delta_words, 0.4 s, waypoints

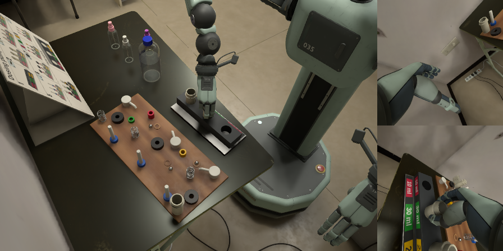R 72 754 570, 0 100 -3, -3 -3 -100, 25, tips 13 21 104, 20 59 105, 5 58 105, -9 35 47. L 310 612 194, 0 100 0, 73 0 69, 81, tips 13 10 103, 18 -89 104, 3 -89 105, -11 -90 102. Base. Camera 827, 1 83 56, 100 -1 0

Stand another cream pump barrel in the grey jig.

R right 0 open 4t500497500i500501500m500501500r500500500 L right 0 B500500500
